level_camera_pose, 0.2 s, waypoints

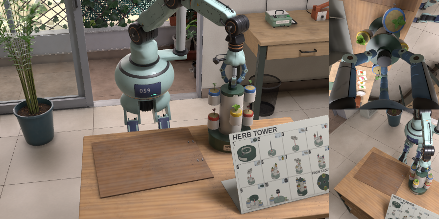R 273 826 1575, 0 100 0, 12 0 99, 42, tips 0 -28 146, 25 15 147, -25 15 146. Base. Camera 1142, -1 52 85, 100 2 0
R568706644500600500512500599042t500500500i500500500m500500500 B500500500

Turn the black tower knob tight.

R568706644500600500467500594042t500499500
